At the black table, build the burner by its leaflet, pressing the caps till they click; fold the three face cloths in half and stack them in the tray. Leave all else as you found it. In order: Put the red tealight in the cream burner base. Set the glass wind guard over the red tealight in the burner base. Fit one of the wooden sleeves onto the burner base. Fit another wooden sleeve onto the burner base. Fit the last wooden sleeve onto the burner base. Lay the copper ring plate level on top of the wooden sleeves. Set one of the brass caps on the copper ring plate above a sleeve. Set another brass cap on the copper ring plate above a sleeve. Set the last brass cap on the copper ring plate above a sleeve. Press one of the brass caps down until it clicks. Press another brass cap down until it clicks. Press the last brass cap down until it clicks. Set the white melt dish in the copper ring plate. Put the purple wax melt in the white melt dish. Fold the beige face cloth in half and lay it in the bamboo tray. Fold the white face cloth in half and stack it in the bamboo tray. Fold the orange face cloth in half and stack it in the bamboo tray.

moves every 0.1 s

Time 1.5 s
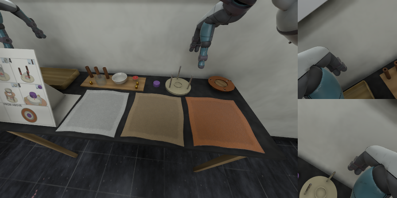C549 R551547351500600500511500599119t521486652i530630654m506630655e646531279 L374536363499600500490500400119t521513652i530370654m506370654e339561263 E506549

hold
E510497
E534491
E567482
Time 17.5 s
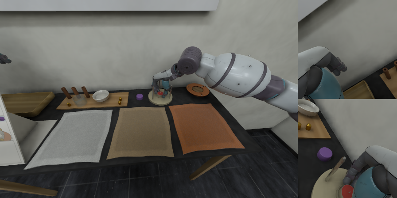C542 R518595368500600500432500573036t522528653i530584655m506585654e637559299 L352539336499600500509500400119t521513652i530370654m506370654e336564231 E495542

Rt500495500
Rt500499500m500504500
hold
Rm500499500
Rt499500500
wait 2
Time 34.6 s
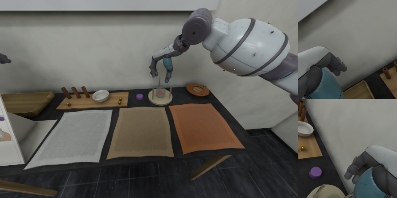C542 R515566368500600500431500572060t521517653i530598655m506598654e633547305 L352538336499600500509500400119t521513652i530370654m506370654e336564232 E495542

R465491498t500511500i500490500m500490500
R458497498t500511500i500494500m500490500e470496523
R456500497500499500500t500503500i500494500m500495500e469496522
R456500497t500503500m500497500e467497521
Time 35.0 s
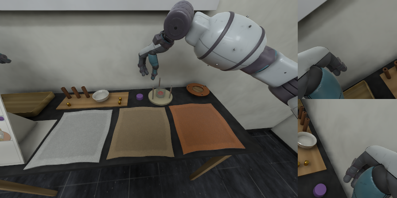C542 R499563367500600499431500572038t521529653i530588655m506587654e620545315 L352538335499600500509500400119t521513652i530370654m506370654e336563231 E495542

R456500497e466498520
R456500497t500506499i500496499m500497500
R457500497t500501500i500499500m500499500
R457500497
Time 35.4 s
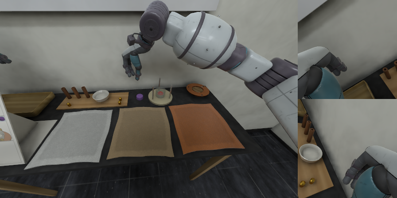C542 R480564366500600499430501572032t521532653i530584654m506585654e604545323 L352539336499600500509500400119t521513652i530370654m506370654e336564231 E495542

R456500497501499500500e464496515
R456500497e463495514
R456500497e463496512
R456500498e461497511
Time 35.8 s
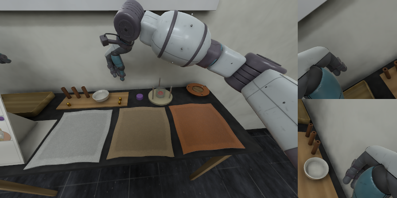C542 R460564365500600500430501571034t521531653i530585655m506585655e587543329 L352539336499600500509500400119t521513652i530370654m506370654e336564231 E495542

R457500499e461497509
R457502499500499501500e460498508
R456501500e461497506
R456503501e460497505
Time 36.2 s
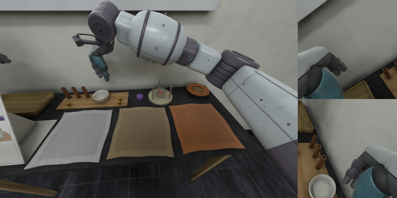C542 R444564364500600499429501571034t521531653i530585655m506585655e569541333 L352538336499600500509500400119t521513652i530370654m506370654e336563231 E495542

R457502502
R457503502
R456502502
R457503501e459495499
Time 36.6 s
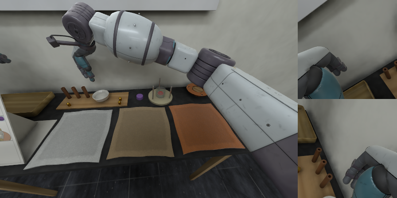C542 R422565365500600499429501570034t521531653i530585655m506585655e551540334 L352538335499600500509500400119t521513652i530370654m506370654e336563231 E495542

R461506501
R466510502
R479518502
R491524501
